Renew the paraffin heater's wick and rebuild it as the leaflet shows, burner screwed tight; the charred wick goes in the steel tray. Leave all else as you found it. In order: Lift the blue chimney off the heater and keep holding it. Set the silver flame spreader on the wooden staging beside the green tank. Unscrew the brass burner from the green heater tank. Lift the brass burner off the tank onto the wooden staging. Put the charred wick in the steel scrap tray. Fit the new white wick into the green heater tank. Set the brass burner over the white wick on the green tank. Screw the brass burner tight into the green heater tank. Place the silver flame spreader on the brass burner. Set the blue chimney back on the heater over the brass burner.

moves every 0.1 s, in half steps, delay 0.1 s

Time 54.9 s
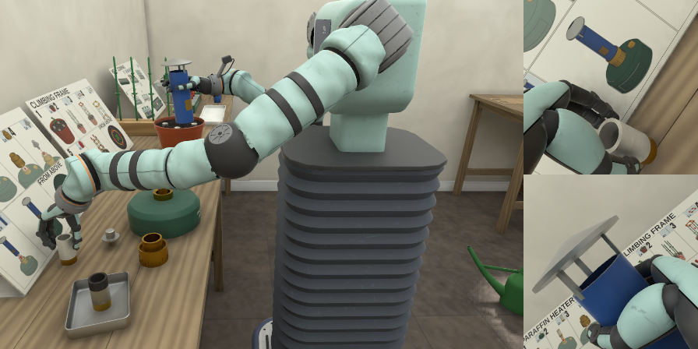C523 R440545507454504411411500546021t512522603i517564606m503546604e541581556 L399611417500600500598500483036t513486605i518434606m503441606e490549393

Lt500495500i500507500m500506500
Lt500495500i500507500m500506500
Lt500500499i500507499m500500499
Li500508499
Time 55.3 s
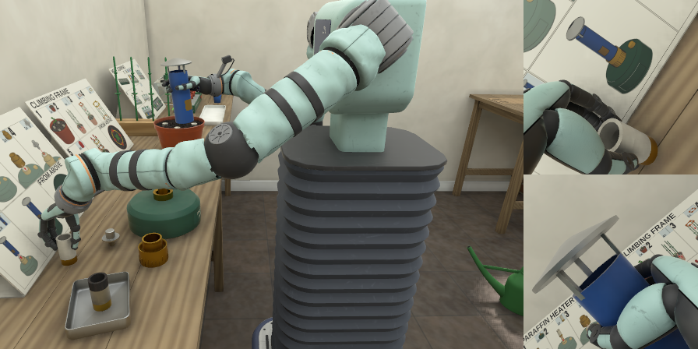C523 R440545507454504411411500546021t512522603i517564606m503546604e541581556 L399611417500600500598500483026t513482605i518442606m503446606e490549393

Lt500492499i499504499m501504499
Lt501482497i499507498m501507498
Lt502480496i499508497
L502492502i500509497m500507498
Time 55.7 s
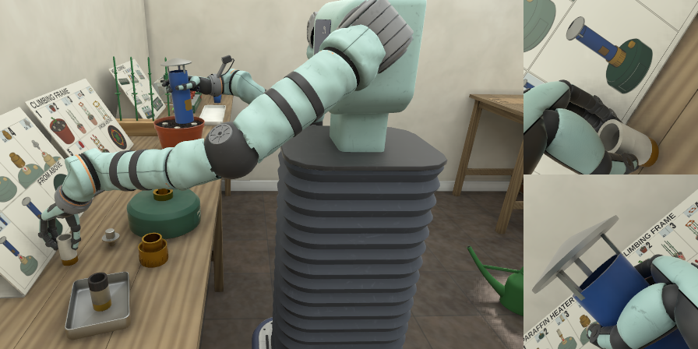C523 R440545507454504411411500546021t512522603i517564606m503546604e541581556 L399611417500600500598500483025t513483605i518444606m504447606e490549393

L502476502i500510497
L505454503m500507497
L520436516500504500500
L538428535500510500500t501482495i499511497m501508497
